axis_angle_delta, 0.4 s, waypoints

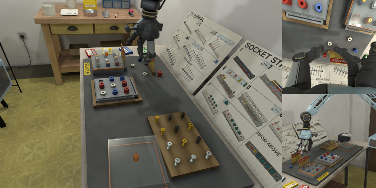R 606 480 122, -2 5 -100, -23 97 5, 29, tips 0 -27 176, 30 124 157, 0 25 178, -30 122 159. Camera 434 -233 483, 19 77 -61, 98 -18 7

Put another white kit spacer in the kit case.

position: 1.5 1.4 -5.2; rotation: 0.01 -0.03 1.00 11.5; gripper: 2.9; thumb: 0.0 0.0 0.0; index: 0.0 0.0 0.0; middle: 0.0 0.0 0.0; ring: 0.0 0.3 -0.3
